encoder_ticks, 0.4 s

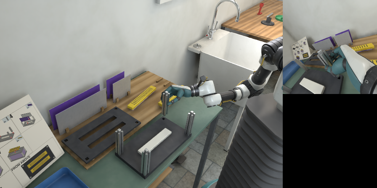R joints -19 22 120 -26 -29 117, 458 -304 991, 83 43 -36, 50 -85 15, 19, tips 16 29 124, 21 64 125, 4 62 125, -12 59 122, -27 60 109. Torso joints 380. Base. Camera 905 555 1742, -28 -75 -60, -95 32 4
1835,2299,3416,1753,1719,3379,19,16,29,124,21,64,125,4,62,125,-12,59,122,-27,60,109,380,0,0,2048

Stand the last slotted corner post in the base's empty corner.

1833,2287,3391,1725,1753,3401,4,15,46,119,21,55,122,4,58,123,-11,55,120,-27,61,109,380,0,0,2048
